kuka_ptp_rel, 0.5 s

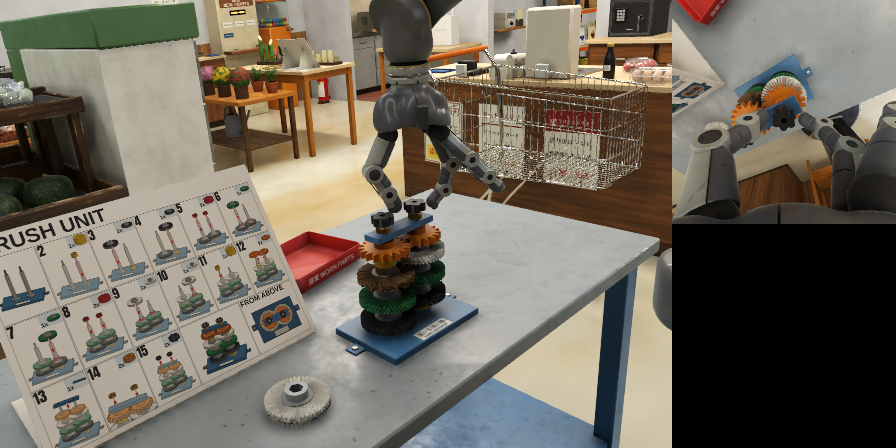R joints -31 17 0 105 -18 67 121, 496 255 1008, 0 0 -100, -33 -94 0, 39, tips 0 -32 176, 30 125 157, 0 30 178, -30 125 157. Torso joints 719. Base. Camera -225 771 1306, 83 -43 -35, -49 -87 -9

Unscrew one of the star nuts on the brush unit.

PTP_REL {A1 -0.07, A2 0.01, A3 0.00, A4 0.00, A5 -0.07, A6 0.03, A7 0.49}
GRIP(32.8)
SET_thumb({thumb_x 0.0, thumb_y 4.1, thumb_z 0.0})
SET_index({index_x 0.0, index_y -1.0, index_z 0.7})
SET_middle({middle_x 0.0, middle_y -5.9, middle_z -1.1})
SET_ring({ring_x 0.0, ring_y -1.0, ring_z 0.7})
